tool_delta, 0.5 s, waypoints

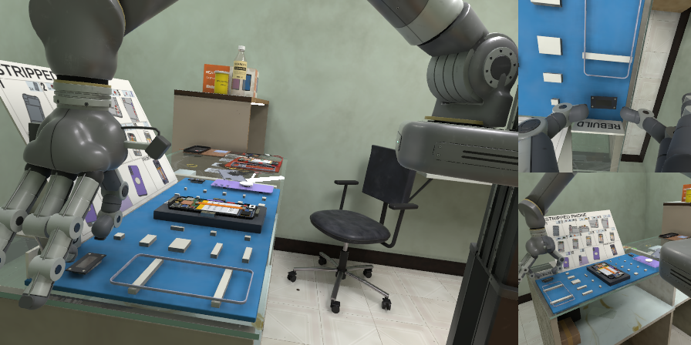R -204 200 388, 0 100 0, -7 0 -100, 49, tips 0 -37 159, 30 125 157, 0 35 160, -30 125 157. Base. Camera 240, 2 21 98, 100 -10 0

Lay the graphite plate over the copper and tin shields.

R500499521500500501501t500500500i500500500m500501500r500500500 B500500500
